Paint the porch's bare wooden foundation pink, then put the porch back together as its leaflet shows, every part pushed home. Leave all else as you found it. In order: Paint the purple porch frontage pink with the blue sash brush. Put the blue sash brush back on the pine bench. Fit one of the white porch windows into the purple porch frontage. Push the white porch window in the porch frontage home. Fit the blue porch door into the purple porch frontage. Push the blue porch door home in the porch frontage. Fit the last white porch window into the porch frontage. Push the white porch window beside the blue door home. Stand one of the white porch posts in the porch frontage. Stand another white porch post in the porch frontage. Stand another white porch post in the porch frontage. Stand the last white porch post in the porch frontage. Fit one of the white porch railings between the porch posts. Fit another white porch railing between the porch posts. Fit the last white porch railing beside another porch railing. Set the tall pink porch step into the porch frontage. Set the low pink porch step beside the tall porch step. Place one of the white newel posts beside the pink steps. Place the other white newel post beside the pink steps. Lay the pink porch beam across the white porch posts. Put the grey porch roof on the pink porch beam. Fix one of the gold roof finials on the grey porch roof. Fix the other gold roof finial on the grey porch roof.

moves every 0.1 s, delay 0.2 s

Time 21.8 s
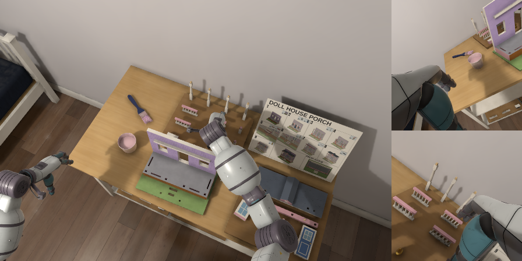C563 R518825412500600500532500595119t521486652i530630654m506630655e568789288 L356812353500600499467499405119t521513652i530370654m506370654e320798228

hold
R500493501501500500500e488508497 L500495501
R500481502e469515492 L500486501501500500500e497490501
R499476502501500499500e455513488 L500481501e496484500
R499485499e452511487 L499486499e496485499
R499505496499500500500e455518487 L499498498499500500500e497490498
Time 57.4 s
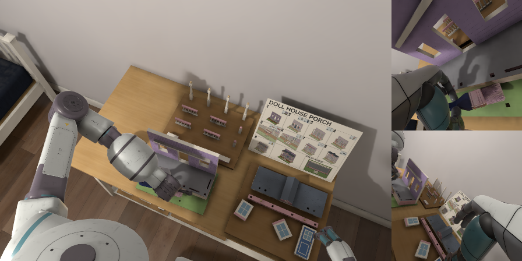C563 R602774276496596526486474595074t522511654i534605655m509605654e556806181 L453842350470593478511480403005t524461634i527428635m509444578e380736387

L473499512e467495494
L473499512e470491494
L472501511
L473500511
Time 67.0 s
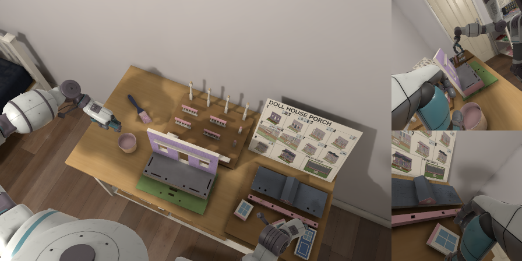C563 R592840302503600502594497534074t522511654i534605655m509605654e513832201 L403817410524597489411526537019t524470633i526414635m509446593e303739346

R499518500t499500500i500501500m500499500e503496489
R500514499500500500500t500504500i500499500m500498500e506495489
R501508499t500501500e503497495
Rt500499500i500501500
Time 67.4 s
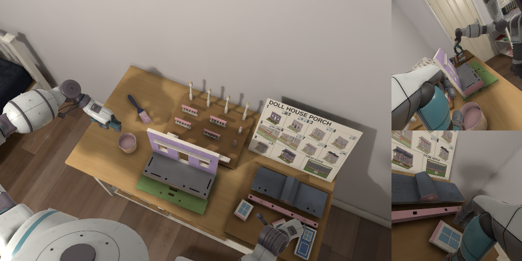C563 R592847303503600501594497534073t521511654i534605655m509604655e513831197 L403817410524597489411526537019t524470633i526414635m509446593e303739346

Rt500503500i500498500m500498500
Rt500500499i500499500 L499501500
Rt500504500i500496500m500496500
Rt500504500i500496500m500495500
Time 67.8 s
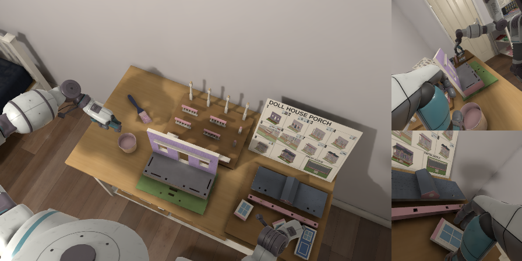C563 R592848303502600501594497534069t522513654i534604655m509602655e512831197 L403817410524597489411526537019t524470633i526414635m509446593e303739346

Rt500505500i500496500m500495500
Rt500504500i500495500m500495500
Rt500504500i500495500m500495500
Rt500504500i500495500m500495500
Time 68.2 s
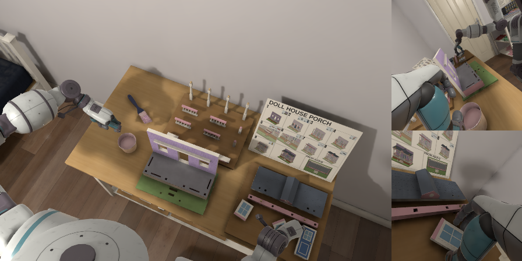C563 R592848303502600502594497534059t522518653i533598655m509596655e512831197 L403817410524597489411526537019t524470633i526414635m509446593e303739346

Rt500499500i500494500m501500500
Rt499500500i500499500m500499500
Rt500504499i500499499m500498499
Rt500509499i500498499m500496499
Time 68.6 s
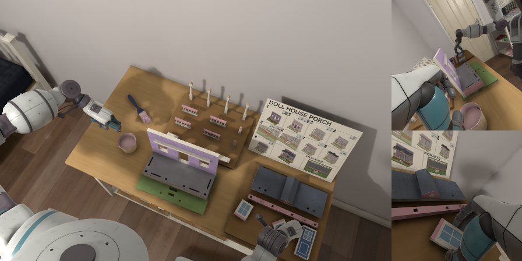C563 R592848303502600502594497534056t522518653i534594655m509595655e512831197 L403817410524597489411526537019t524470633i526414635m509446593e303739346

Rt501511499i500496499m500495499
R500499500
R500494500i499495500m500494499
R500487500
